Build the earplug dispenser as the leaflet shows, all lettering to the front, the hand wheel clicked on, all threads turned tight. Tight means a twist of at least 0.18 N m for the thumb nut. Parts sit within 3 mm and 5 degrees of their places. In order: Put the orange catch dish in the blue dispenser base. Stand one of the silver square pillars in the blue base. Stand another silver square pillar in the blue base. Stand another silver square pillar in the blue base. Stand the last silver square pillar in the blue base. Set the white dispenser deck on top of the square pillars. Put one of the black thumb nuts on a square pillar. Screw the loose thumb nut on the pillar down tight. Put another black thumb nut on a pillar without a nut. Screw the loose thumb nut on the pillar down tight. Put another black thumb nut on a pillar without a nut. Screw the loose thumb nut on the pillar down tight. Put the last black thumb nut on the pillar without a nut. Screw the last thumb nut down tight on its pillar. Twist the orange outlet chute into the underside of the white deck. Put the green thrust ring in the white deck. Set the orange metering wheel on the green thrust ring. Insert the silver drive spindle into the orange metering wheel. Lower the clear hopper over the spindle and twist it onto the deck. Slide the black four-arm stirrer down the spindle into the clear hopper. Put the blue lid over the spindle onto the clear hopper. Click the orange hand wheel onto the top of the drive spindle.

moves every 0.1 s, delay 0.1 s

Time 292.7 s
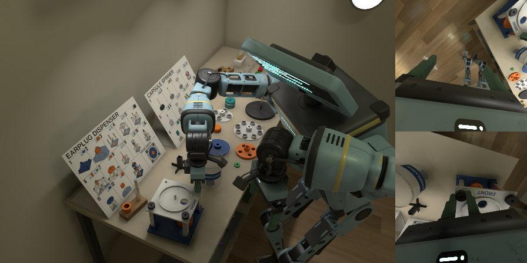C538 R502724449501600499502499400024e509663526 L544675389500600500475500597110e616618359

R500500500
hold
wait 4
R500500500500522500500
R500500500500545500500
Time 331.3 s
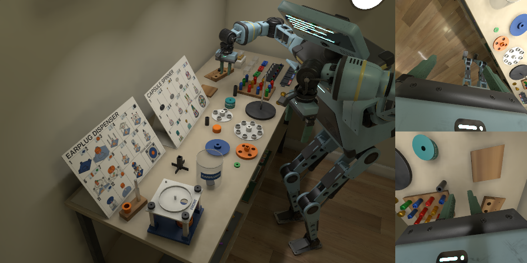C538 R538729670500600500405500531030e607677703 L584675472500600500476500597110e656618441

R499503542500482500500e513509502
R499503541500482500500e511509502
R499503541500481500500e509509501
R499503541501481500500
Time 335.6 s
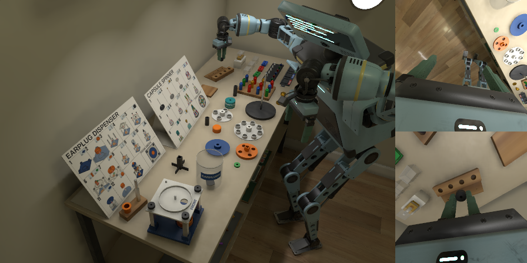C538 R534729705500600501424500435024e612678705 L584675472500600500476500597110e655618441

R500496445499489499500
R500496445499490499500
R499496444499490500500
R499496445499490500500
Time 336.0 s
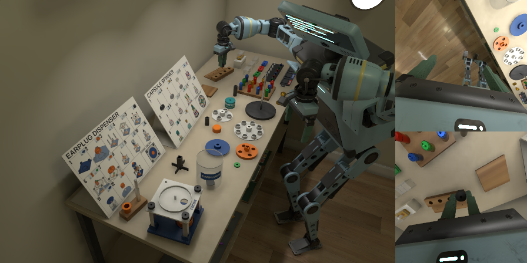C538 R535727682500600500435500424024e607677704 L584675472500600500476500597110e655618441

R499495445499489500500
R499495445499489500500
R499495446500490500500
R500495446500490499500e471486487 Le501500500
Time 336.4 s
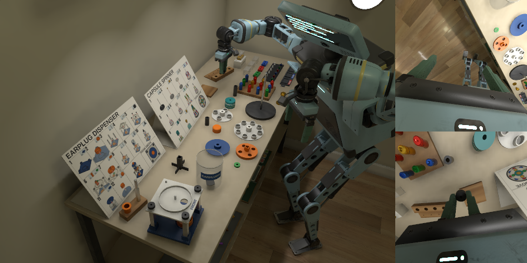C538 R535725658500600500448500414024e597673700 L584675472500600500476500597110e655618441

R500495446499490499500
R499494446499490500500
R499496446500489500500
R499495446500489500500
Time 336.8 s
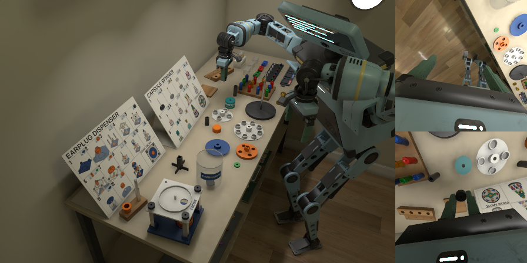C538 R535723635500600500462500408024e583667691 L584675472500600500476500597110e656618442

R499496449499490500500e469486473
R499496454499492500500e473487474
R500497466499494500500e480492479
R500498478500496500500e488495487
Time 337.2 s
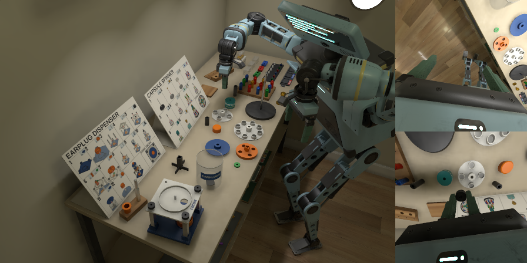C538 R535721614501600500475500403024e571662680 L584675472500600500476500597110e656618442

R500498490
R500499497500499500500
hold
hold
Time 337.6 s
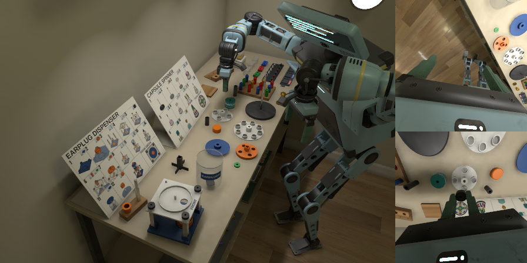C538 R535720610501600500478500402024e570661678 L584675472500600500476500597110e656618442

hold
B501501499
B501503499
B502505498
B503507497
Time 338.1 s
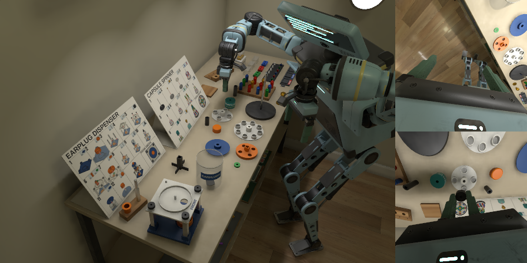C538 R535721609501600500478500402024e570662678 L583675471500600500476500597110e655618441

B504510495
B504512494
B505513493
B506515493
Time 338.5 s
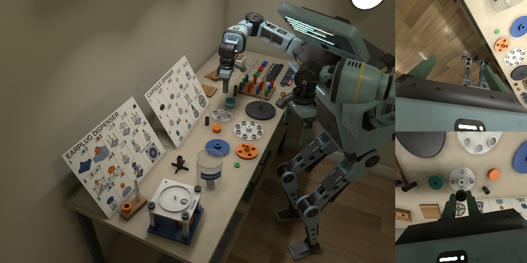C538 R535720606501600500476500403024e571662674 L581675467500600500478500598110e652618435

B507517492
B507519490
B508521489
B509523489
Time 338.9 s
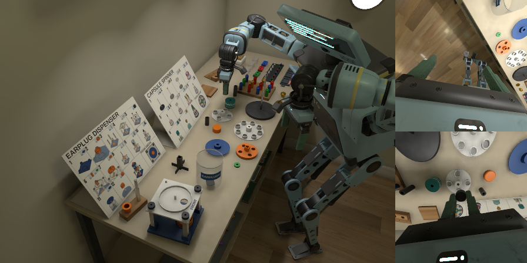C538 R535720601501600500473500404024e573662667 L577675461500600500481500598110e647618427

B510524488
B510526487
B511528486
B511529486
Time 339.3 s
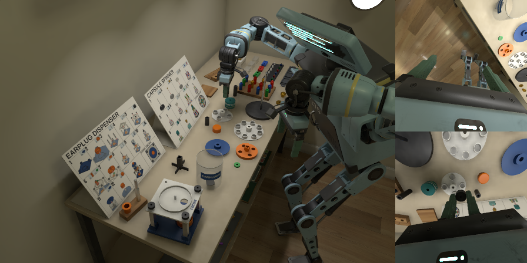C538 R535721595501600500470500405024e575662661 L572675453500600500484500599110e642618419

B512530485
B513532484
B513533484
B513534483
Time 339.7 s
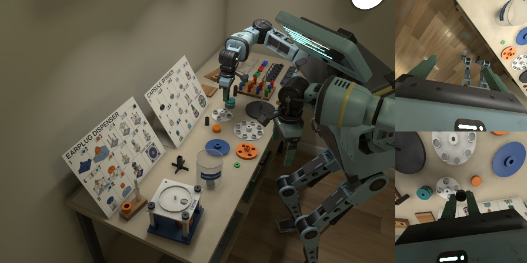C538 R534721585501600500465500406024e578662648 L564675442500600500489500599110e631618402

B514535482
B515536482
B515537482
B515538481
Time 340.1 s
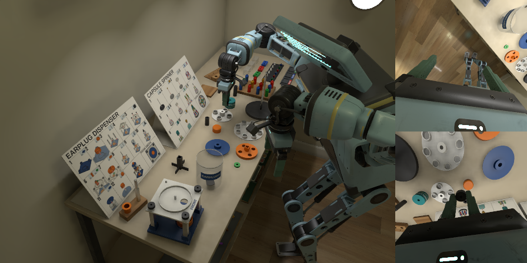C538 R533721576501600500460500408024e580662636 L555675431500600500495500600110e620618388

B515539481
B516540481
B516540480
B516540479
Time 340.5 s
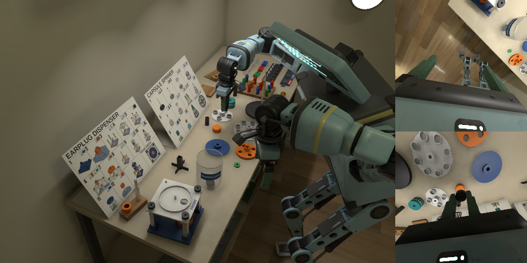C538 R532720566500600500456500410024e582662626 L546675420500600500500500600110e611618376

B516540480
B517541480
B517541480
B516541480
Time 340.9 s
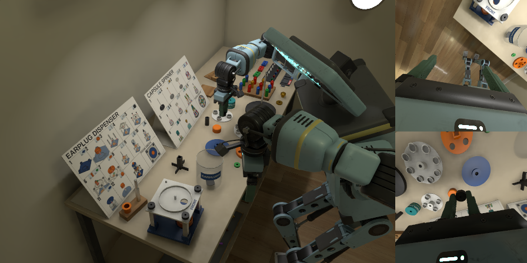C538 R529720554500600500449500414024e583662609 L533675408500600500507500600110e593618357

B516540480
B516540480
B516539480
B516539480
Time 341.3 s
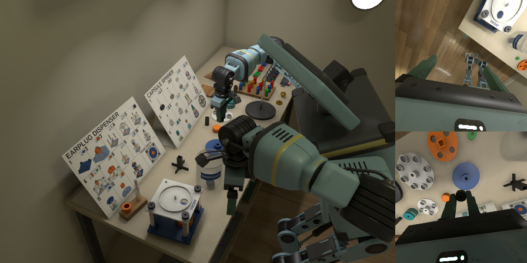C538 R526720544501600500444500417024e583662595 L521675397500600500513500599110e577618343

B515539481
B515538481
B515537482
B515536482
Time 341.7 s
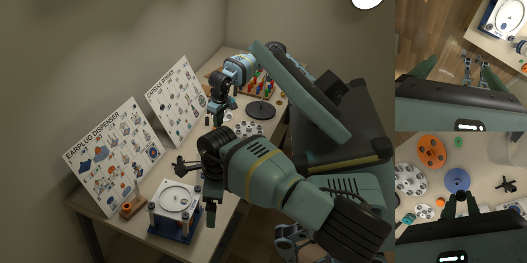C538 R522720535501600500440500420024e582662585 L511675389500600500518500598110e566618334

B514535482
B513534483
B513533484
B513532484
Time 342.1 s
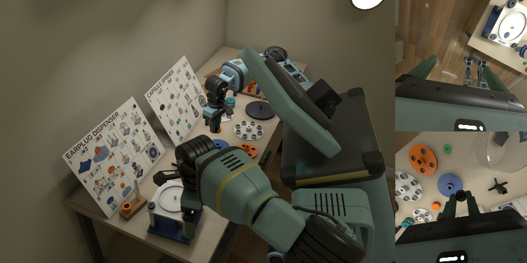C538 R518720525500600500436500424024e581662570 L498675380500600500523500597110e548618321

B512531485
B511529486
B511528486
B511526487
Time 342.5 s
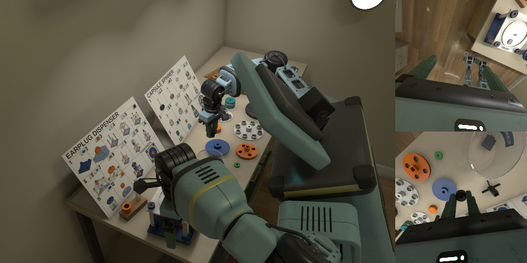C538 R515720518501600500432500426024e579662560 L488675374500600500528500596110e535618312

B510524488
B509522489
B508521489
B507519490
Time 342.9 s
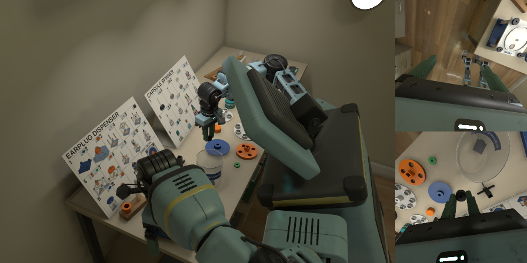C538 R512721513501600500430500429024e578662554 L481675370500600500531500595110e528618308

B506517492
B506515493
B505514493
B504512494
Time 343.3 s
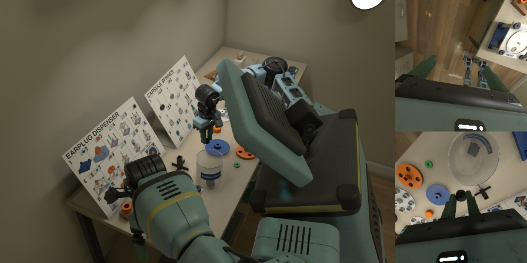C538 R510720509501600500428500430024e577662548 L475675367500600500533500594110e520618303

B504509496
B503507497
B502505497
hold
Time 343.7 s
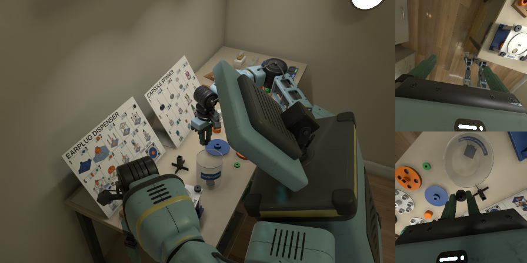C538 R508721507501600500427500431024e576662544 L472675365500600500534500594110e515618300

B500501500
hold
B501502499
B501503498
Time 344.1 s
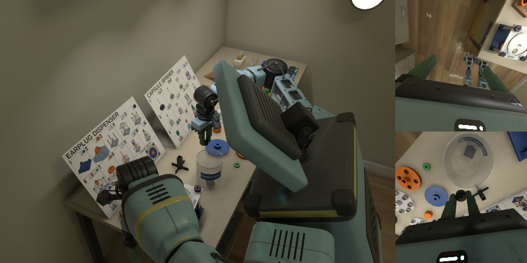C538 R509720507500600500427500431024e576662544 L472675365500600500534500594110e515618300

B502503498
B502504498
B502505498
B502506497
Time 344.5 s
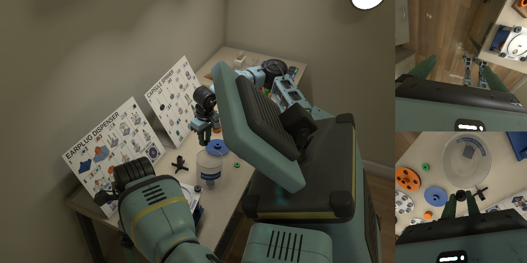C538 R508721506501600500427500432024e575662543 L470675365500600500535500594110e513618299

B502506497
B502507497
B503508496
B504508496
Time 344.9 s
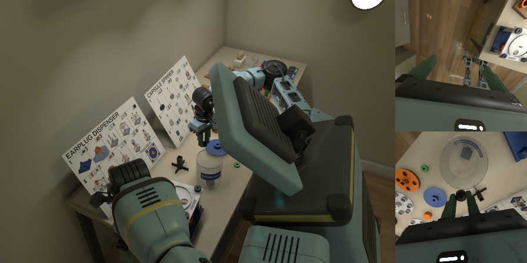C538 R507720505500600500426500433024e575662540 L468675363500600500536500593110e510618297

B504508496
B503509496
B503510495
B504510495
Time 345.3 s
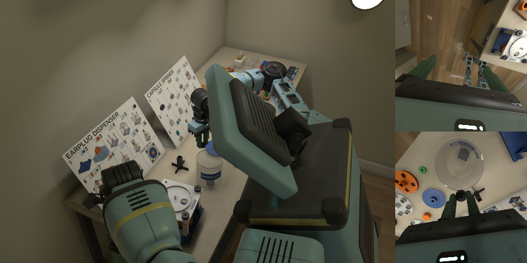C538 R506721503501600500425500434024e574662537 L465675362500600500537500593110e506618295

B504510495
B504510495
B504510495
B504510495
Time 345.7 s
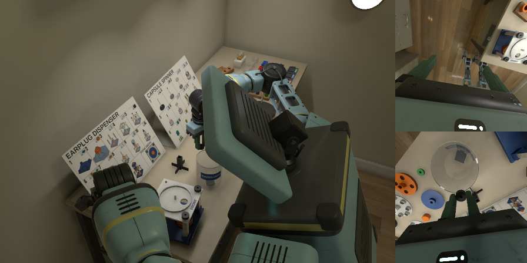C538 R504721501501600500424500435024e573662535 L461675360500600500538500592110e502618294

B504510495
B504510495
B503509495
B503509495
